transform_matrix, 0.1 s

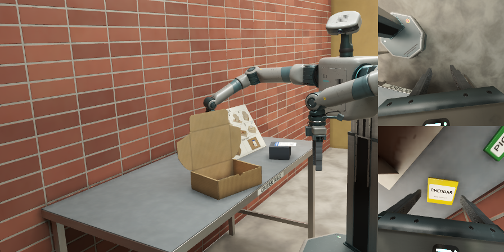R 520 -705 40, -7 -21 -98, 96 -29 0, 128. L 442 321 144, 0 0 -100, 45 89 0, 60. Base. Camera 1325 1564 624, -27 -94 -20, -96 29 -6
right matrix: 0.285 0.956 -0.066 0.520 0.934 -0.292 -0.206 -0.705 -0.216 -0.003 -0.976 0.040; gripper: 0.128
left matrix: -0.895 0.447 -0.002 0.442 0.447 0.895 -0.001 0.321 0.001 -0.002 -1.000 0.144; gripper: 0.060
base: 0.000 0.000 0.000

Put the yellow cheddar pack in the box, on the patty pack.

right matrix: 0.277 0.959 -0.066 0.520 0.936 -0.285 -0.206 -0.706 -0.216 -0.004 -0.976 0.017
left matrix: -0.895 0.447 -0.002 0.442 0.447 0.895 -0.002 0.321 0.001 -0.002 -1.000 0.144
